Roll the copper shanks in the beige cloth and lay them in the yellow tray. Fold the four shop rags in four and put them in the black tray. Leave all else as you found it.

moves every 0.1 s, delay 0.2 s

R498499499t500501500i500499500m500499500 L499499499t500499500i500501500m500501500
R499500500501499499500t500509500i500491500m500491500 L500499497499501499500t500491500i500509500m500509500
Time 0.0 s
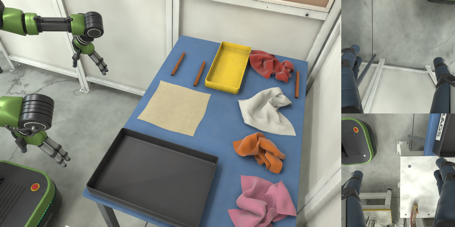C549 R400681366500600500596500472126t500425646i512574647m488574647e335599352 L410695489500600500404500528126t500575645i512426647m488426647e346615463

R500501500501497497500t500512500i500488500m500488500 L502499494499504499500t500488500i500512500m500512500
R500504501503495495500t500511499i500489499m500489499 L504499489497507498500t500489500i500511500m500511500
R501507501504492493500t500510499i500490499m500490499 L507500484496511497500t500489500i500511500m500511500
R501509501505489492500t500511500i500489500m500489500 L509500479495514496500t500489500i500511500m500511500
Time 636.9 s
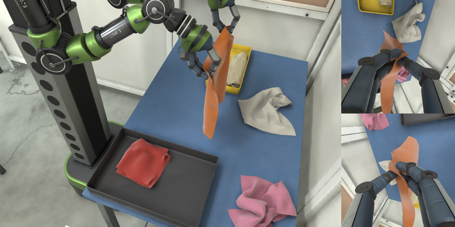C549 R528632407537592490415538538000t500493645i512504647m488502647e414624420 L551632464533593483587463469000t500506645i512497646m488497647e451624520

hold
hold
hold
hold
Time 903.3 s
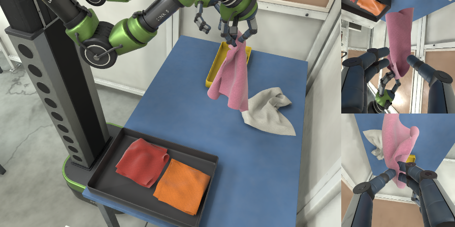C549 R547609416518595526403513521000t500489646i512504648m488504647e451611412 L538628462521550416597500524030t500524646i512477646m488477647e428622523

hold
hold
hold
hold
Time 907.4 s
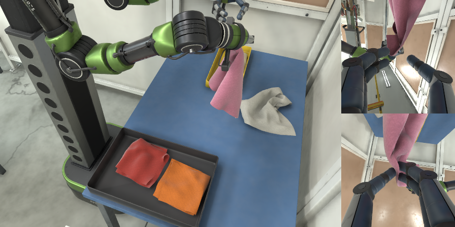C549 R548613419537559572407521531000t500489646i512504648m488504647e435619407 L549611451500517402600500500030t500524646i512477646m488477647e448624518

hold
hold
hold
hold
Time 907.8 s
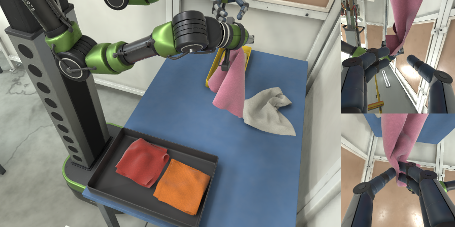C549 R548613419537559572407521530000t500489646i512504648m488504647e435619407 L549611451500517402600500500030t500524646i512477646m488477647e448624518

hold
hold
hold
hold
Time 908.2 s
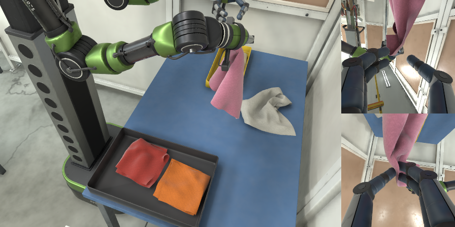C549 R548613419537559572407521530000t500489646i512504648m488504647e435619407 L549611451500517402600500500030t500524646i512477646m488477647e448624518

hold
hold
hold
hold
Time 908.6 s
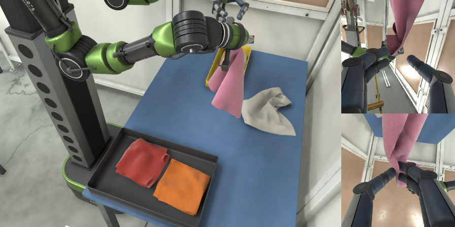C549 R548613419537559572407521530000t500489646i512504648m488504647e435619407 L549611451500517402600500500030t500524646i512477646m488477647e448624518

hold
hold
hold
hold
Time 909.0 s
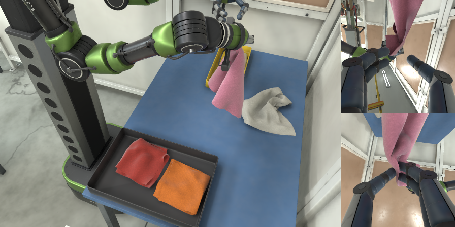C549 R548613419537559572407521530000t500489646i512504648m488504647e435619407 L549611451500517402600500500030t500524646i512477646m488477647e448624518

hold
hold
R498499500500501500500 L498500499499499500500t500497500i500503500m500503500
R497499500500503500500 L497501497498498500500t500496499
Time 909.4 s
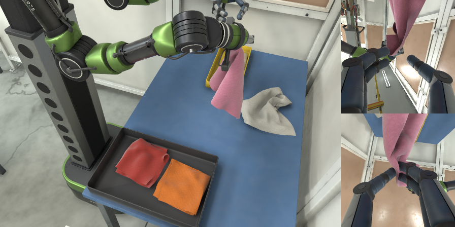C549 R548613419537559572407521530000t500489646i512504648m488504647e435619407 L549611451500517402600500500030t500524646i512477646m488477647e448624518

R496499500500506500500 L495502495497497500500t500498500m500502500
R495499500500508500500 L494503493497496500500t500495498i500503499m500504499
R495499500500509500500 L493504492496495500500t500500501i500501500m500501500
R495499500500509499500 L493504491496495499500t500501500m500499500
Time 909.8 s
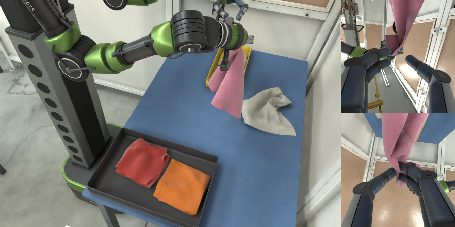C549 R548613419539559571408521533000t500489646i512504648m488504647e434619408 L549612450502516401600500502025t500521645i512479646m488480647e447624518

R495499500500510499500 L494504491495495499500t500502501i500499501
R495499501500510499500 L494504491496495499500m500499500
R495500501500510500500 L494504491496495500500
R495499500500510500500 L493504491496495500500
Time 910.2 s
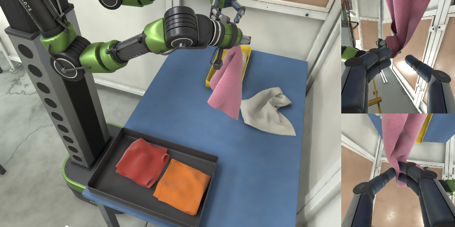C549 R547613418546559566412522542000t500489646i512504648m488504647e430621409 L547613448507511401600500507024t500521645i512480646m488480646e442624519

R495499500500509500500 L493504491495495500500
R495499500500509500500 L493504491495495499500
R495499500500509500500 L493504491495494499500
R495499500500510500500 L494504491496495499500
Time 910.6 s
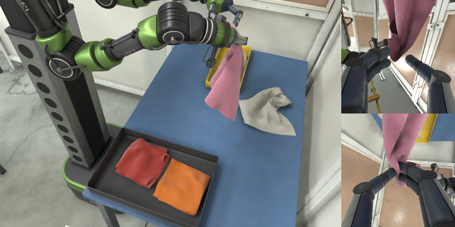C549 R546613418554559561417522552000t500489646i512504648m488504647e425622411 L546615445513507401599500513025t500522646i512479647m488480646e438624521

R496499500500509500500 L494503492496495500500
R496499500500507500500 L495503494
L496502497498498500500
hold
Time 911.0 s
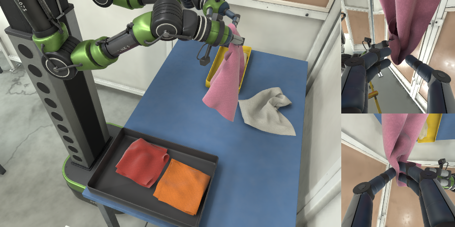C549 R545613418559559555423521560000t500489646i512504648m488504647e422623413 L544616442519502402598500519025t500522646i512479647m488480646e435624522

hold
hold
hold
hold
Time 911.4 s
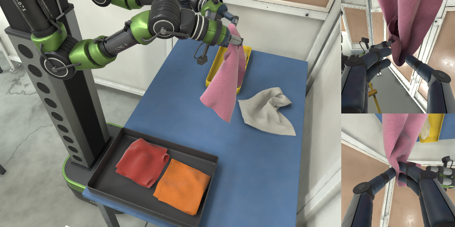C549 R544613418561559553425521563000t500489646i512504648m488504647e421623413 L543616441521500402598500521025t500522646i512479647m488480646e434623523

hold
hold
hold
hold
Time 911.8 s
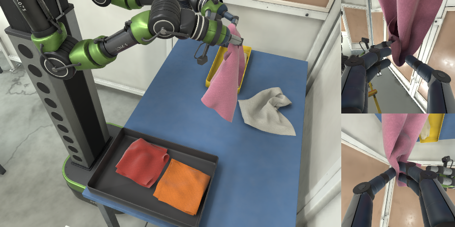C549 R544613418561559553425521563000t500489646i512504648m488504647e421623413 L543616441521500402598500521025t500522646i512479647m488480646e434623523

hold
hold
L499499500
hold
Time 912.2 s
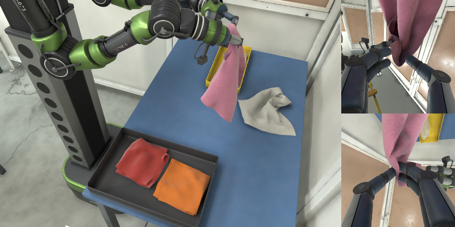C549 R544613418561559553425521563000t500489646i512504648m488504647e421623413 L543616441521500402598500521025t500522646i512479647m488480646e434623523

hold
hold
hold
hold
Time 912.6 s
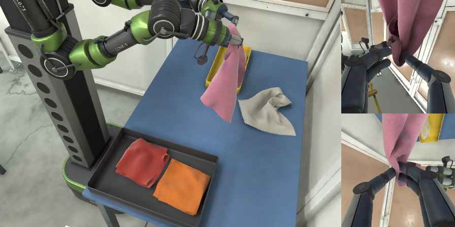C549 R544613418561559553425521563000t500489646i512504648m488504647e421623413 L543616441520500402598500520025t500522646i512479647m488480646e434623523

hold
hold
hold
hold
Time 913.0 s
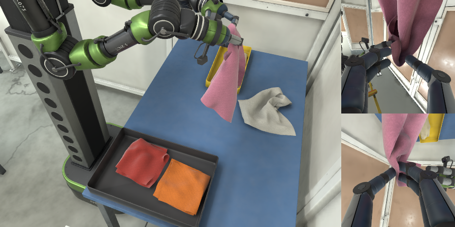C549 R544613418561559553425521563000t500489646i512504648m488504647e421623413 L543616441520500402598500520025t500522646i512479647m488480646e434623523

hold
hold
hold
L498499498500499500500t500499500i500501500
L496499494t500496499i500503499m500502500
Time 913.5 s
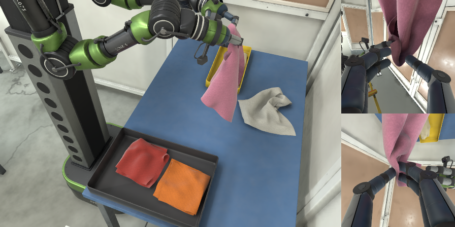C549 R544613418561559553425521563000t500489646i512504648m488504647e421623413 L543616441520500402598500520025t500522646i512479647m488480646e434623523

L494500490501498500500t500498500i500502500
L493500486t500496499i500503499m500503499
L493500485502497500500t500501500i500499500m500499500
L494499484t500501500i500500501m500500501
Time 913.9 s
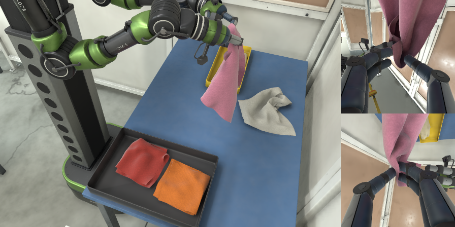C549 R544613418561559553425521563000t500489646i512504648m488504647e421623413 L543617439522501402598500522021t500519645i512481646m488481646e434623524

L498499484502496500500i500500501m500500501
L503498485501495500500
L507498487501495500500
L510498489501496499500
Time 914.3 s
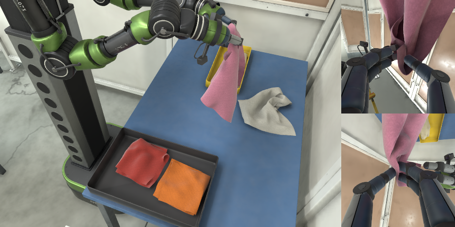C549 R544613418561559553425521563000t500489646i512504648m488504647e421623413 L542617433525503403597500525021t500519645i512482647m488481647e435623525

L510499492
L509500494
R499499501
hold
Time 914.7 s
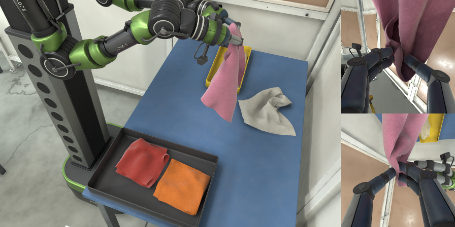C549 R544613418561559553425521563000t500489646i512504648m488504647e421623413 L545617430529503404596499529020t500519645i512482647m488482647e438624523

hold
hold
hold
hold
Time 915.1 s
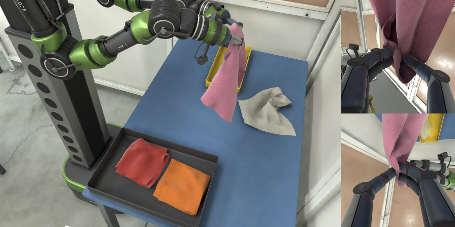C549 R544613418561559553425521563000t500489646i512504648m488504647e421623413 L546617429529503404596499529020t500519645i512482647m488482647e440624523

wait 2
L499499500
hold
Lt500497501i500505500m500505500
L498499501t500496501i500506500m500506500
L497499502t500495500i500506499
L497499503t500494500i500506500m500506500
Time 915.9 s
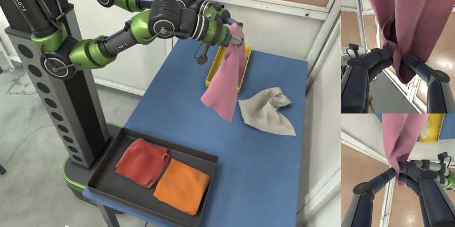C549 R544613418561559553425521563000t500489646i512504648m488504647e421623413 L546616429529504404596499529019t500519645i512483647m488483647e440624522

L497499503t500494500i500506500m500506500
L497499502t500494500i500505500m500506500
Lt500494500i500506500m500506500
Lt500494500i500506500m500506500
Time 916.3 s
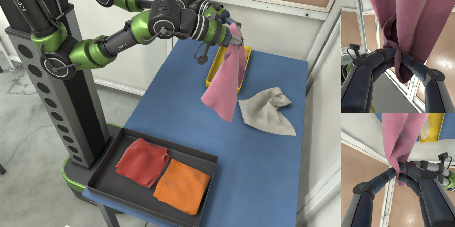C549 R544613418561559553425521563000t500489646i512504648m488504647e421623413 L546616430529504404596499529005t500512646i512490647m488490647e439624523

Lt500494500i500506500m500506500
Lt500493499i500506499m500506499
Lt500489495i500510496m500509496
Lt500480489i500517492m500516492
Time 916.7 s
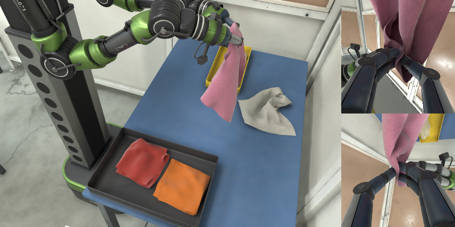C549 R544613418561559553425521563000t500489646i512504648m488504647e421623413 L545616430529504404596499529000t500508647i512495648m488495648e439624523

Lt500474484i500522488m500521488
Lt500475485
hold
Lm500520490
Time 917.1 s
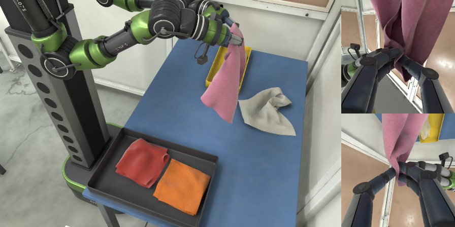C549 R544613418561559553425521563000t500489646i512504648m488504647e421623413 L545616430529504404596499529000t500505646i512496648m488496647e439624523

hold
hold
hold
hold
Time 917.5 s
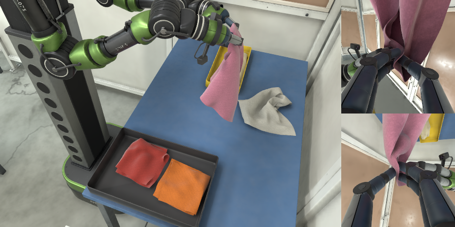C549 R544613418561559553425521563000t500489646i512504648m488504647e421623413 L545616430529504404596499529000t500505646i512497648m488497647e439624523

hold
hold
R499499500t500522489i500484491m500485492
R500499499t500507495i500499496m500500497
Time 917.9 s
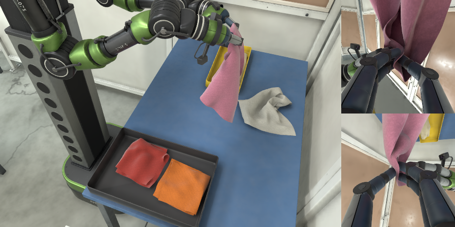C549 R544613418561559553425521563000t500489646i512504648m488504647e421623413 L545616430529504404596499529000t500505646i512497648m488497647e439624523

R500498498t500490499i500515499m500516500
R500498498t500484500i500520499m500521500
R500498498t500482501i500520500m500520500
R500498498t500490500i500512500m500511500
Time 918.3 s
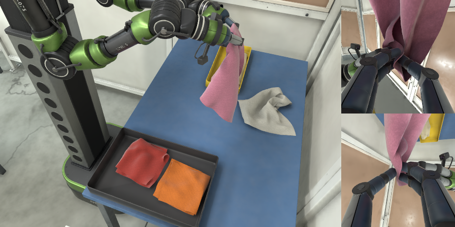C549 R544613418561559553425521563002t500489644i512508646m488508646e421623413 L545616430529504404596499529000t500505646i512497648m488497647e439624523

R501498498t500497500i500505500m500504500
R501498498
hold
R500499498
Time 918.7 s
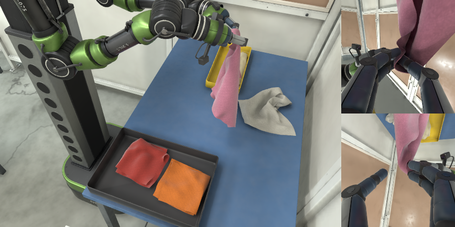C549 R545612417561559553425521563037t500472645i512526646m488526646e422623413 L545616430529504404596499529000t500505646i512497648m488497647e439624523

hold
hold
hold
hold
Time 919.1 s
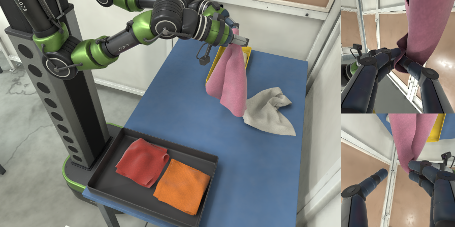C549 R545612416561559553425521563037t500473645i512527646m488526646e423622413 L545616430529504404596499529000t500505646i512497648m488497647e439624523

hold
hold
R495495496 L500498501503501501500
R491491492 L500496502506501502500
